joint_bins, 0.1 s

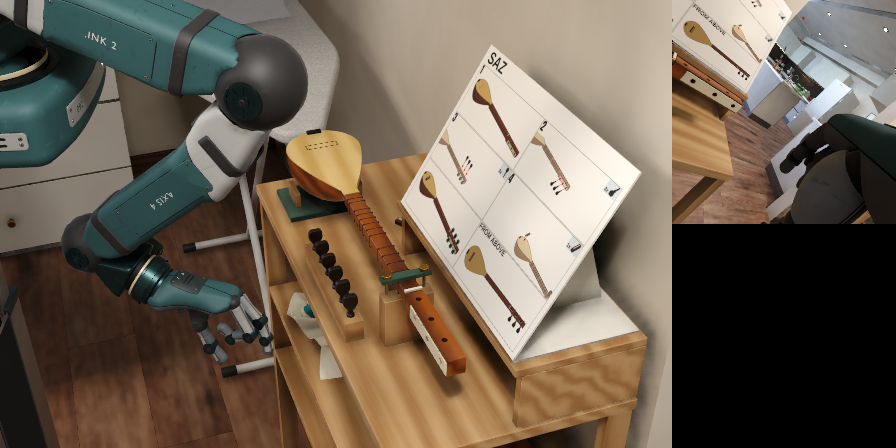R joints 20 98 133 -112 -2, 316 -79 957, 38 -16 -91, 87 -29 41, 38, tips 15 10 124, 16 82 125, 6 44 75. Torso joints 950. Base. Camera 443 -1009 1770, 0 83 -56, 100 -2 -3

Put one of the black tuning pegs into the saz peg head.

110 123 130 137 123 60 128 130 128 128 124 128 128 128 128 128 128 128 128
